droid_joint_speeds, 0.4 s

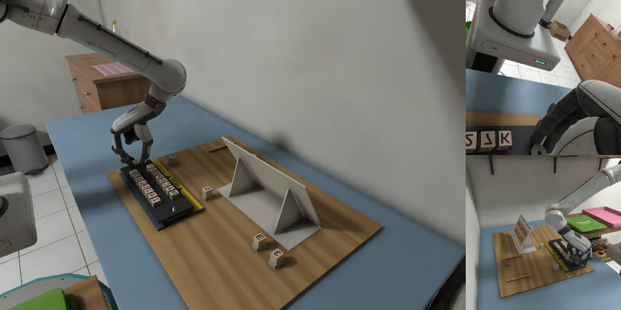R joints 7 26 98 -19 109 168, 487 -5 57, -1 0 -100, -82 57 0, 18, tips 21 45 177, 33 84 178, 9 85 178, -14 61 79, -31 59 72. Torso joints 424. Base. Camera 295 -808 511, 51 71 -49, 82 -58 0

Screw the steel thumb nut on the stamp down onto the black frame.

[-0.06, 0.02, -0.05, -0.16, 0.10, -0.19, 0.85, -0.007, -0.030, 0.006, 0.002, 0.015, 0.003, 0.000, 0.014, 0.004, 0.000, 0.000, 0.000, 0.000, 0.000, 0.000, 0.000, 0.000, 0.000, 0.000]
